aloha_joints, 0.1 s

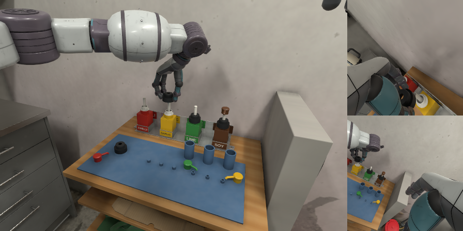R joints 131 70 -52 122 -88 108 -130, 520 -330 509, 0 0 -100, 100 0 0, 119, tips 21 -14 152, 30 130 154, 6 130 155. L joints 124 12 -98 62 70 -109 121, 900 75 204, -1 -1 -100, -22 -98 1, 41, tips 22 -27 153, 30 -89 154, 5 -89 154. Torso joints 450. Camera 255 -270 472, 80 40 -44, 46 -89 2
[2.169, 0.212, -1.713, 1.078, 1.219, -1.910, 2.113, 0.35, 0.022, -0.027, 0.153, 0.030, -0.089, 0.154, 0.005, -0.089, 0.154, 2.280, 1.215, -0.913, 2.127, -1.533, 1.885, -2.267, 1.00, 0.021, -0.014, 0.152, 0.030, 0.130, 0.154, 0.006, 0.130, 0.155, 0.450]

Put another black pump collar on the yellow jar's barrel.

[2.149, 0.141, -1.725, 0.904, 1.235, -1.940, 2.172, 0.23, 0.024, -0.053, 0.147, 0.030, -0.073, 0.151, 0.006, -0.079, 0.152, 2.280, 1.213, -0.914, 2.129, -1.533, 1.884, -2.263, 1.00, 0.021, -0.014, 0.152, 0.030, 0.130, 0.154, 0.006, 0.130, 0.155, 0.451]
